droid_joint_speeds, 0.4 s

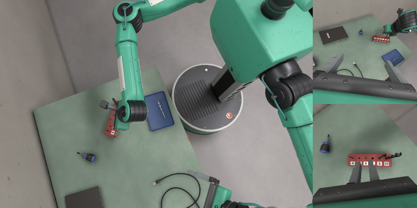R joints 85 1 -88 78 -124 98 -78, 670 69 969, 44 -23 -87, -46 -89 1, 19. L joints 10 80 17 116 -73 70 -15, 523 415 1164, 56 -53 -64, -67 -74 2, 110. Torso joints 619. Camera 572 282 1820, -10 -23 -97, -93 37 1

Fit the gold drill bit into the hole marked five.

[-0.05, 0.03, -0.04, -0.06, -0.04, -0.11, -0.04, 0.83, 0.00, 0.00, 0.00, 0.00, 0.00, 0.00, 0.00, 0.00, 0.000]
